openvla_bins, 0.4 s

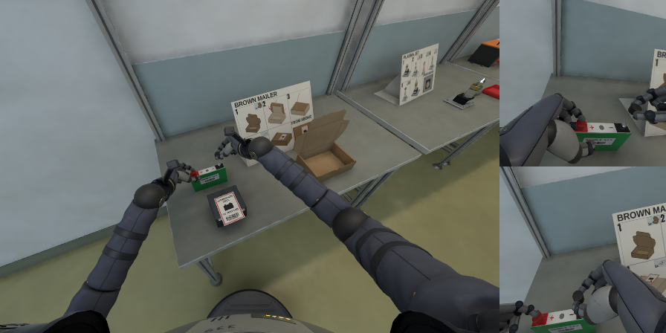R -118 -48 703, -71 46 53, -2 -77 64, 7, tips 16 31 125, 16 61 125, 7 44 65, -10 43 58, -22 41 52. L -208 28 693, 56 12 82, 60 62 -50, 21, tips 15 -22 124, 15 -72 125, 7 -43 74, -10 -40 66, -21 -39 60. Base. Head 0 50. Camera 1502, 0 -64 -77

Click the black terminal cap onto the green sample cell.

130 137 139 128 128 128 0 128 128 128 128 128 128 128 128 128 128 128 128 128 128 128 115 109 105 130 142 139 55 128 128 128 129 128 128 128 128 128 128 128 128 128 128 128 128 128 128 128 128
